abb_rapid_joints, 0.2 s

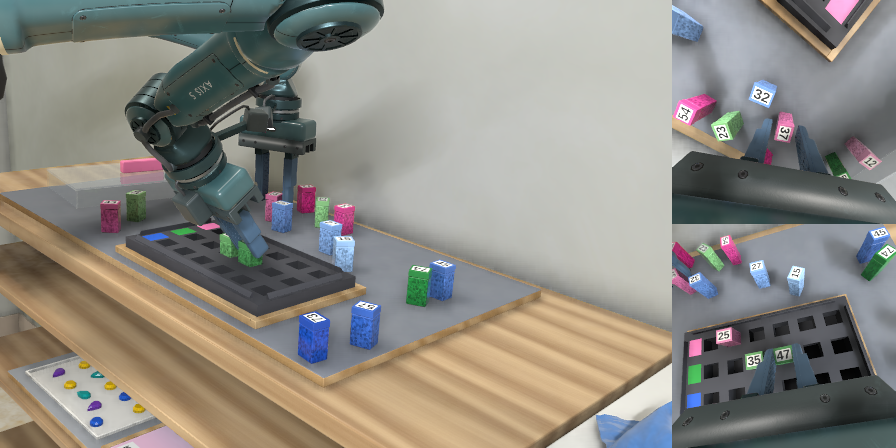R joints 97 12 -118 115 -134 67 104, 435 22 61, 56 15 -81, 26 -97 0, 24. L joints 92 34 -108 67 98 -75 69, 574 247 54, 0 0 -100, -60 80 0, 34. Torso joints 361. Base. Camera 83 -792 358, 48 83 -29, 87 -49 6
T_ROB_R: MoveAbsJ [97.3,11.9,-117.5,114.8,-133.5,66.9,104.2], vmax, fine, tool0;
T_ROB_R: g_MoveTo 23.5;
T_ROB_L: MoveAbsJ [91.7,33.8,-108.1,67.4,98.2,-74.8,69.5], vmax, fine, tool0;
T_ROB_L: g_MoveTo 33.5;
Set_torso [361.4];
Set_base [0.0,0.0,0.0];

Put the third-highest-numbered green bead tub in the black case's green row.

T_ROB_R: MoveAbsJ [96.8,11.8,-117.8,114.5,-134.0,66.8,104.3], vmax, fine, tool0;
T_ROB_R: g_MoveTo 13.7;
T_ROB_L: MoveAbsJ [91.4,33.7,-108.1,67.2,98.1,-74.6,69.4], vmax, fine, tool0;
